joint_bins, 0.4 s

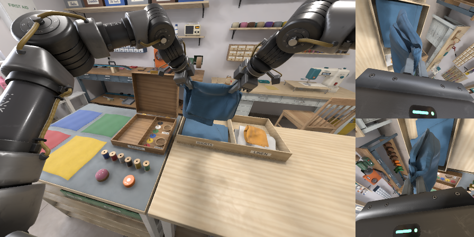R joints 126 19 -106 78 -59 13 62, 693 -98 1223, 55 31 -78, -82 0 -58, 8. L joints 126 17 -105 77 -60 12 62, 694 88 1224, 55 -31 -77, 81 0 58, 7. Torso joints 705. Base. Camera 136 21 1418, 80 19 -57, 23 -97 0

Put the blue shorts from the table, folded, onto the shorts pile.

119 121 116 110 150 116 117 13 116 123 121 108 146 116 111 10 127 128 128 128
